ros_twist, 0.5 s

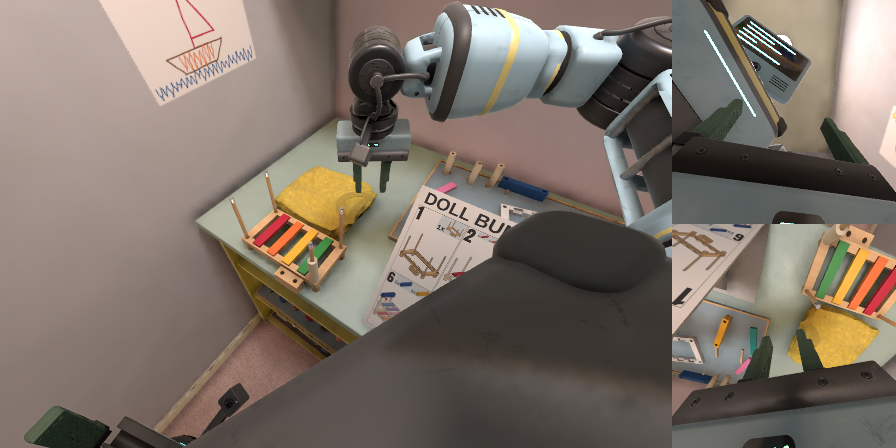R 456 -286 215, 0 -8 -100, 55 83 -7, 34. L 225 92 305, 0 -20 98, 77 63 13, 110. Base. Head -30 50. Camera 158 -39 554, 56 -32 -77, -50 -87 0

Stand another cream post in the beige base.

right_twist: {linear: {x: 0.035, y: -0.265, z: -0.072}, angular: {x: -0.16, y: -0.08, z: -0.62}}
right_gripper: {position: 0.034}
left_twist: {linear: {x: 0.000, y: 0.000, z: 0.000}, angular: {x: 0.00, y: 0.00, z: 0.00}}
left_gripper: {position: 0.110}
cmd_vel: {linear: {x: 0.000, y: 0.000}, angular: {z: 0.000}}
head: {pan: 0.00, tilt: 0.00}
